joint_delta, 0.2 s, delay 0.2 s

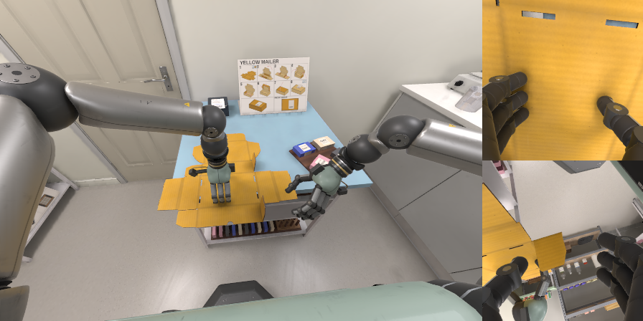R joints 106 78 -110 126 -57 36 -29, 370 -204 91, -17 67 -72, -97 0 23, 79, tips 0 -50 145, 23 47 147, 0 47 147, -23 48 147. L joints 107 13 -114 102 -67 13 -2, 485 28 20, -1 0 -100, 100 1 -1, 79, tips 0 49 145, 23 -47 147, 0 -47 147, -23 -47 147. Torso joints 684. Base. Head -6 47. Camera 131 -10 551, 68 -7 -73, -10 -99 0

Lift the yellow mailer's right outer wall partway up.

R424598455430556474234499t500500500i500500500m500501501r500500500 L490500493502508485501505t500502500i500498501m500498500r500501500 T499 B500500500
